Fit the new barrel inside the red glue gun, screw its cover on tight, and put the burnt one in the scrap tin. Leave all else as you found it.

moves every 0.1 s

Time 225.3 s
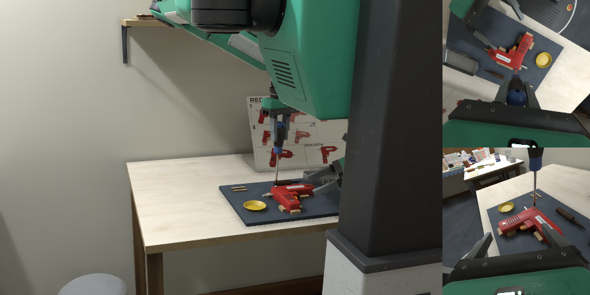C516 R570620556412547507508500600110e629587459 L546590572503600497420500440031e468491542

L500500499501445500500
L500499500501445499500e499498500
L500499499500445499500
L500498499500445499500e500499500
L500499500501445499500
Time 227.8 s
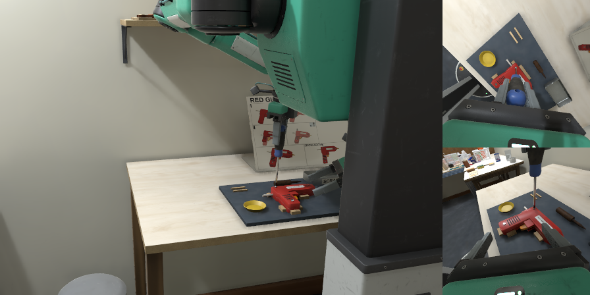C516 R570620556412547507508500600110e629588459 L546592573496600502558501581031e471494543

L500501498500554500500
L500501498499555501500e500499500
L500501499499555501500
L500501498499556501500e499497500
L500501498499556501500
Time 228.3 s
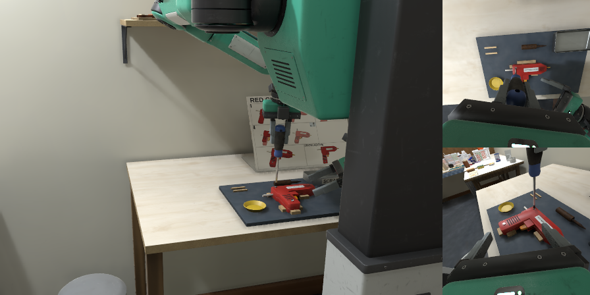C516 R570620556412547507508500600110e629588459 L546592573500600504600500493031e470492543

L500501498499555501500
L499501498499556501500e500500500
L499501498499556501500
L499500497500556502500
L499500497500555502500e500499500
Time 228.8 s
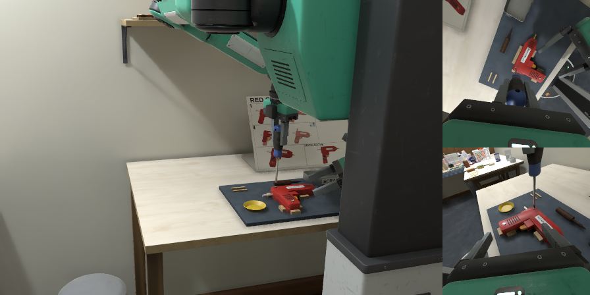C516 R570620556412547507508500600110e629588459 L546592572504600502544500410031e468492542

L499500498500555502500
L499500499500556502500
L499500499500556502500e503500501
L499500499500555501500
L499500499500555502500
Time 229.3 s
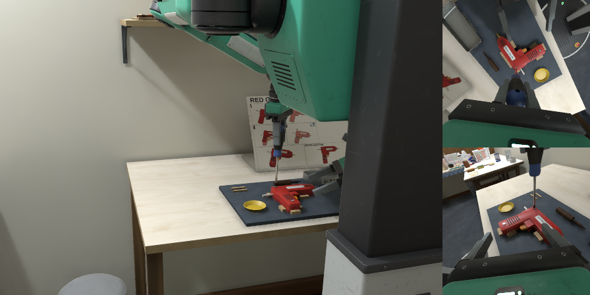C516 R570620556412547507508500600110e629588459 L546592572504600498445500417031e469492542

L499500499500555501500e504501501
L499500499500555501500
L499500499501554501500e504500501
L499500498501555501500
L500500499500554501500e504499501
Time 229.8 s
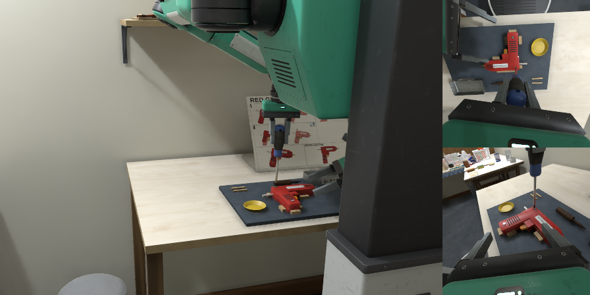C516 R570620556412547507508500600110e629587459 L546592572500600496400500504031e471492543

L500500499500548500500
L500499499500536500500
L500494498500516500500
L500490498500495499500
L500491499500471499500e498495500
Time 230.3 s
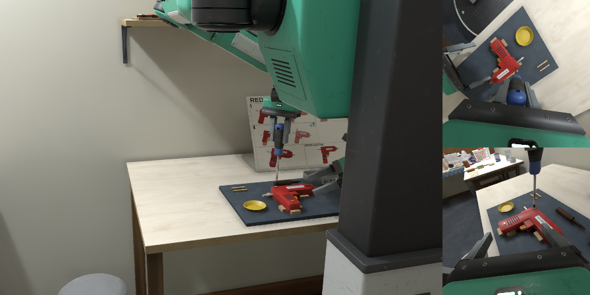C516 R570620556412547507508500600110e629587459 L546591572498600497413500549031e471491543

L500496499500454499500e499497500
L501499499501447499500e498500499
L500499499501445499500
L500499499501445499500e498501500
L500499499501445499500
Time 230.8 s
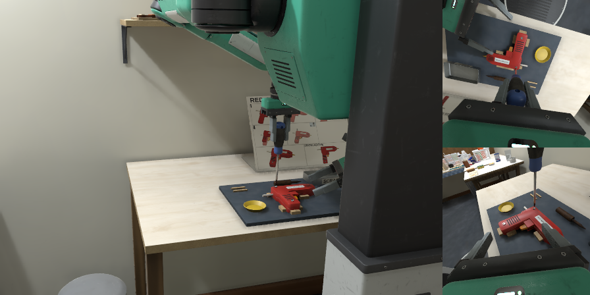C516 R570620556412547507508500600110e629587459 L546590572502600497410501457031e469490543

L500499499500445499500e499499500
L500499500500445499500
L500499500500445500500e501498499
L500499499500445500500
L500499500501445499500e500498500
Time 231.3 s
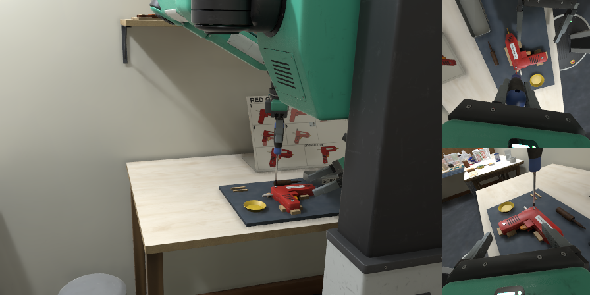C516 R570620556412547507508500600110e629587459 L546590572503600500491500400031e469489542

L499499500501445499500
L499499499501445499500e503499501
L500499499500445499500
L500499499501445499500e504498501
L499500499501444499500
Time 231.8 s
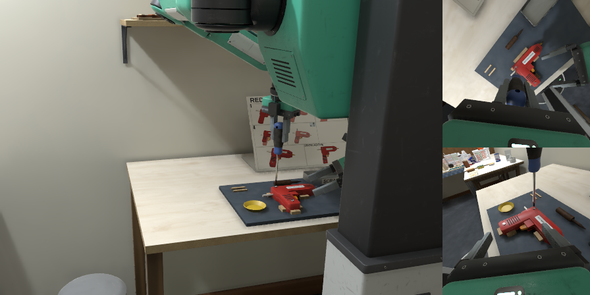C516 R570620556412547507508500600110e629587459 L546590572502600503581500442031e470488543

L499499499501445499500e503502501
L499498499500445499500e503502501
L499499499500446499500e504500501
L499500499501445499500
L500499499501445499500e503504501
